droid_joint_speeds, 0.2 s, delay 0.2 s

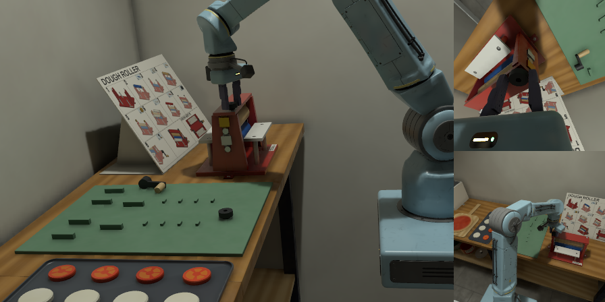R joints -17 24 -39 98 -4 75 -22, 529 -99 185, 0 0 -100, 44 90 0, 36. Torso joints 498. Base. Camera 189 1203 469, 25 -93 -29, -97 -23 -11

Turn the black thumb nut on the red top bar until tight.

[0.37, -0.15, 0.50, 0.12, -0.22, -0.10, -1.83, 0.50, 0.000, 0.000, 0.000, 0.00]
